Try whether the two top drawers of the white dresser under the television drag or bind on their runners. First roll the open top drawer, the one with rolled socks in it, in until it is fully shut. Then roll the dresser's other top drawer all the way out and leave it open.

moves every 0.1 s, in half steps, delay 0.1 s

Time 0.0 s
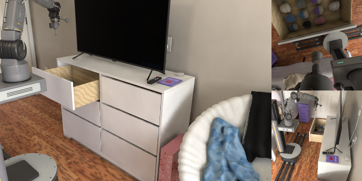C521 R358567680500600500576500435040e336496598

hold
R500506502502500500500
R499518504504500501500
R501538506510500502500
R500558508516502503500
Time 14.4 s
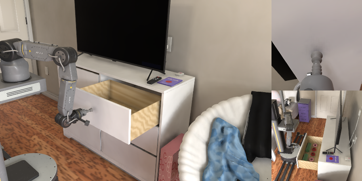C521 R438661565565505576498600496040e413572540

R466476460487500512500
R474480470490500508500
R487488485495498505500
hold
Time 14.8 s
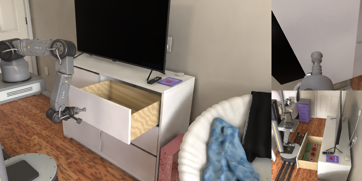C521 R430656556565518574489598486040e412563539

R500500500500500500500
hold
hold
hold
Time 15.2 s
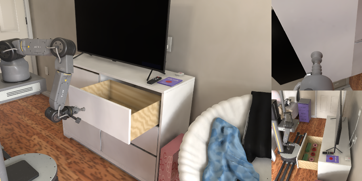C521 R430656556564519574488598485040e412562539

hold
hold
hold
hold
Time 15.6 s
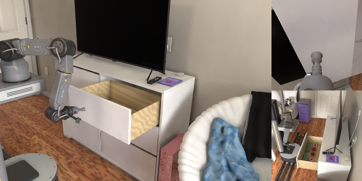C521 R430656556564519574488598485040e412562539

hold
hold
hold
hold
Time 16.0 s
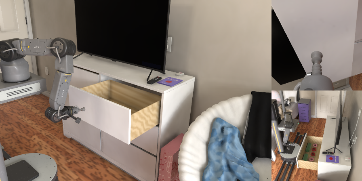C521 R430656556564519574488598485040e412562539

done
